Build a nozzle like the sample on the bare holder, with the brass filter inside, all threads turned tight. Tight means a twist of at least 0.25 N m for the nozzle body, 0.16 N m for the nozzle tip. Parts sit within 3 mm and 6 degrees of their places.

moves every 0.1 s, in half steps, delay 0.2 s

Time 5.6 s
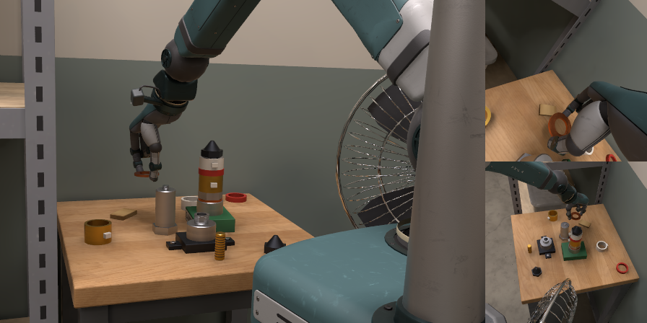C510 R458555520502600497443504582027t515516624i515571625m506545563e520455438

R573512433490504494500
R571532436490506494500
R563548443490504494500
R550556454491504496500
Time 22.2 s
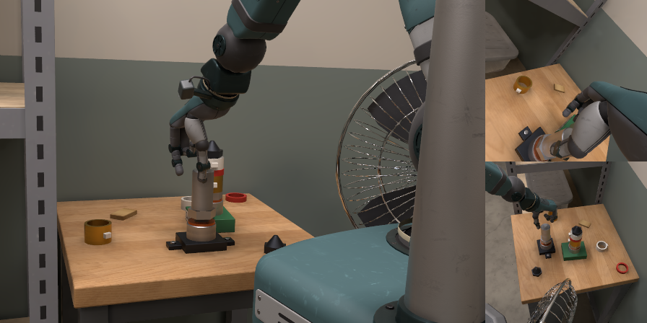C510 R476550490500600500441500581028t512516624i515573625m507543574e535438416

R581502591499526498500
R502502569500508500500t499499500i499487499
R419500517500486500500i500497500
R393500450500474500500
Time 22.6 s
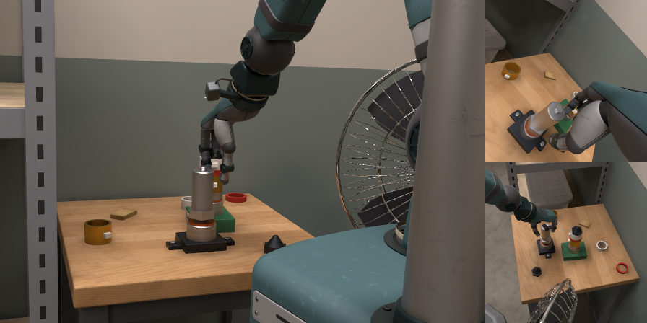C510 R493550499500600500454500589024t516520624i515575625m507543574e539438418

R422500410500474500500
R504498435501494502500t516514501
R587502486500516500500t505506500
R611500553501528502500t501502500
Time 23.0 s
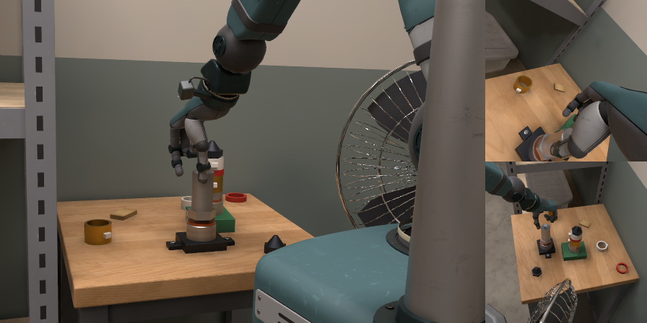C510 R476550488500600500440500580026t514518624i515573625m507543574e536438414

R581502591500528500500t499499500
R502502569497508499500t499499500i498487499
R419500517499484498500i499497500
R393500450502472499500
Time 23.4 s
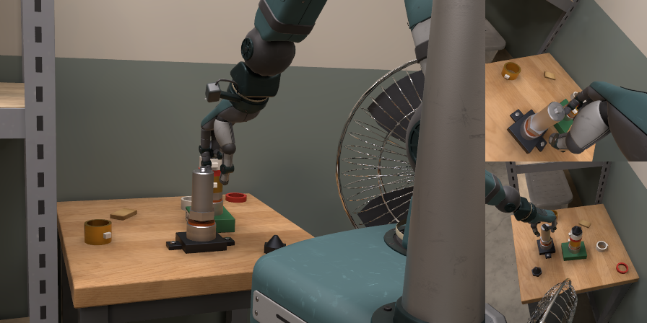C510 R493550499499600500454500589024t516521624i515574625m507543574e538439418

R422500410501474502500i500501500
R503498433501496502500t516514501
R587502486500516500500t505506500
R611500553501528502500t501501500
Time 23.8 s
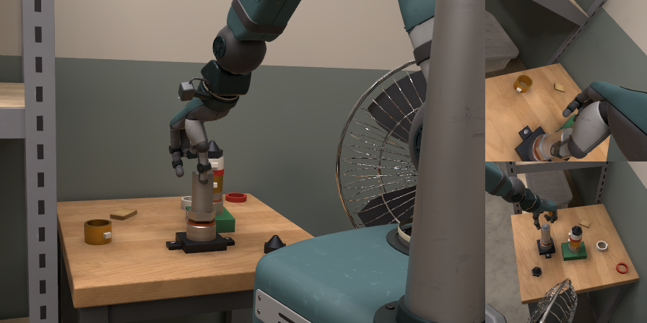C510 R476550490500600500441500581028t511515624i515573625m507543574e535439416

R581502591498528501500
R502502569497508499500i499487499
R419500517500484500500i500497500
R393500450502472499500
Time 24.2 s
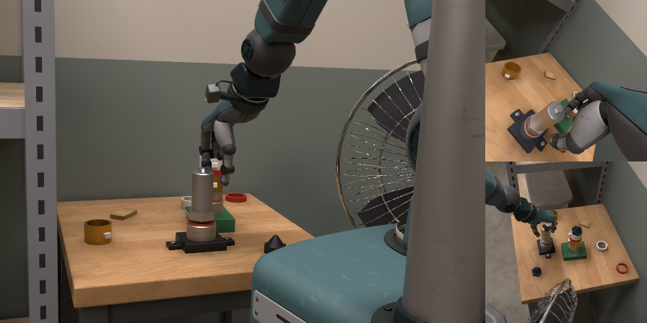C510 R493550499499600500454500589024t516520624i515575625m507543574e538439419

R422498410501474502500
R504498435501494502500t516514501
R581502483498516501500t505506500
R584500535498522501500t501501500
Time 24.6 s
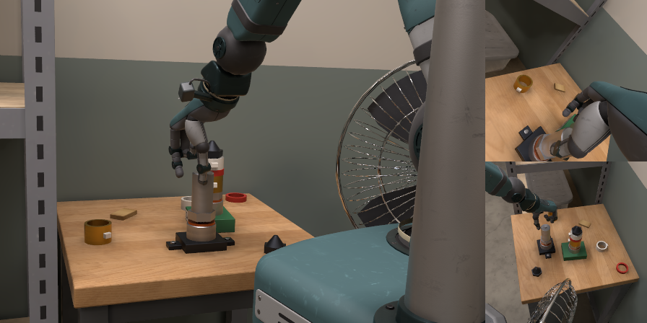C510 R476551488500600500440500580026t514518624i515573625m507543574e536438414

R544502563500516500500t499499500
R522502552i497487499
R512500523500504500500
R505500504i500499500
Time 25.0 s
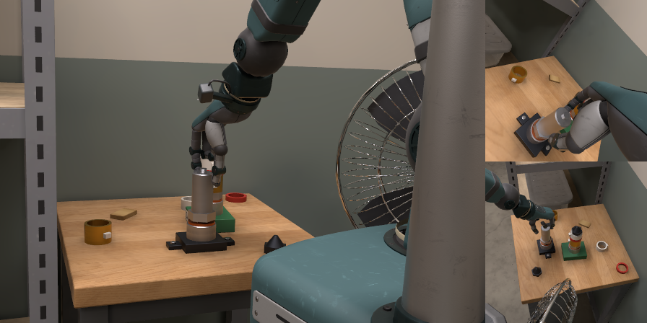C510 R488551494500600500449500586025t516521624i516577626m507543574e539438416

hold
Ri500501500
hold
R483500507500498500500
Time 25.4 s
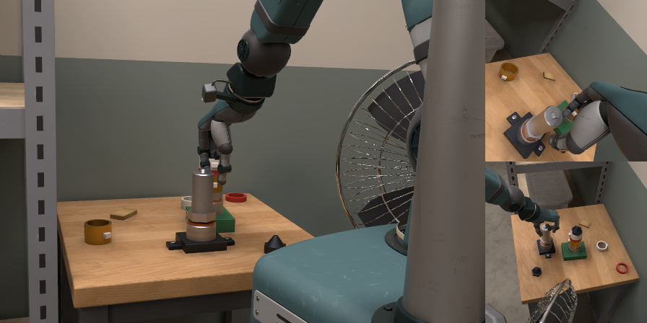C510 R489551496500600500451500587023t515520624i515572625m507543574e538438417

R451500519500492500500
R428502492500484500500
R419502436500476500500t503505500
R466500421t512514501
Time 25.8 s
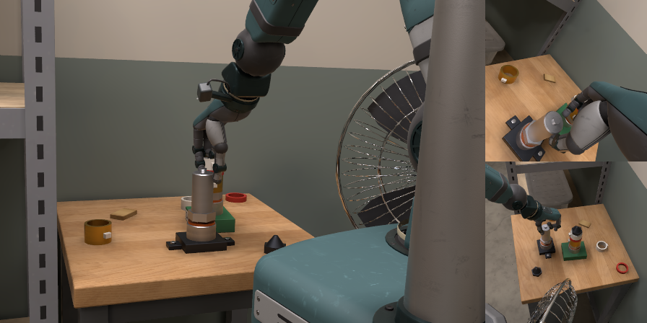C510 R485551498500600500449500586028t512516624i515573625m507543574e536439419

R555500458501508502500
R608500521499524503500t501502500
R600502579498530501500
R544504585i498487499
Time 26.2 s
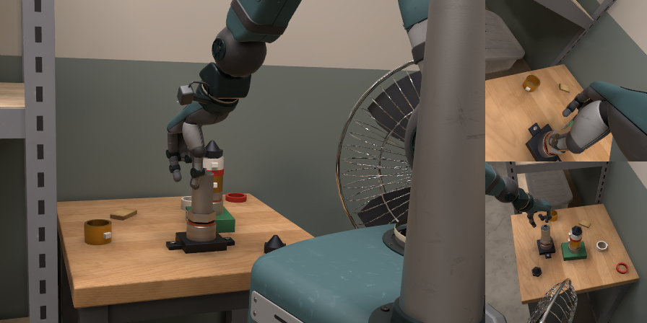C510 R484551488499600501445499583024t516522625i517578626m507543574e539437414

R456500545500494500500i499493499
R400500480502476499500i500499500
R400500421502470499500
R460500415501484502500t514507501
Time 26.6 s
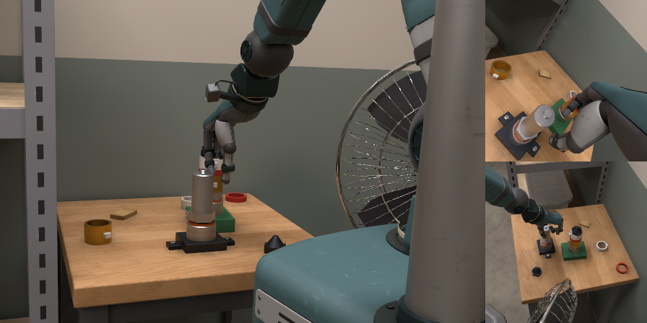C510 R485551500500600500449500586025t509518624i515572625m507544574e535440420

R549500456501508502500t511510500
R605500520498524501500t503503500
R602500580498530501500t500501500
R547504586t499500500i498488499
